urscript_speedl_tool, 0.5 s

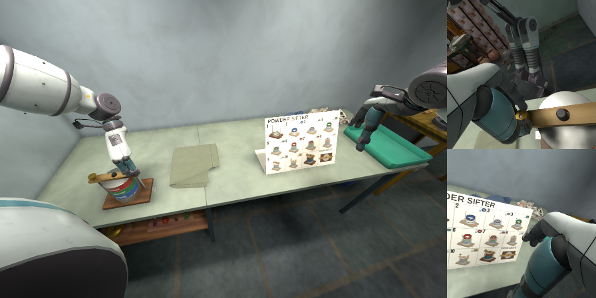R 475 331 414, 0 100 0, 42 0 91, 119, tips 21 -14 152, 30 130 154, 6 130 155. L -383 492 382, 1 100 1, -56 0 83, 17, tips 24 -40 152, 30 -78 154, 5 -77 154. Base. Head 25 45. Camera 671, 0 70 71, 100 0 0

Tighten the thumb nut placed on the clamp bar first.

speedl(in_tool([0.000, 0.000, 0.000, 0.00, 0.00, 0.00]), a=5) # right
rq_move(0) # right
set_thumb([0.000, 0.000, 0.000]) # right
set_index([0.000, 0.000, 0.000]) # right
set_middle([0.000, 0.000, 0.000]) # right
speedl(in_tool([-0.001, 0.000, 0.000, 0.00, 0.00, 0.89]), a=5) # left
rq_move(254) # left
set_thumb([-0.006, -0.001, 0.000]) # left
set_index([0.000, 0.003, -0.001]) # left
set_middle([0.000, 0.003, 0.000]) # left
set_base([0.000, 0.000, 0.000])
set_head([0.00, 0.00])
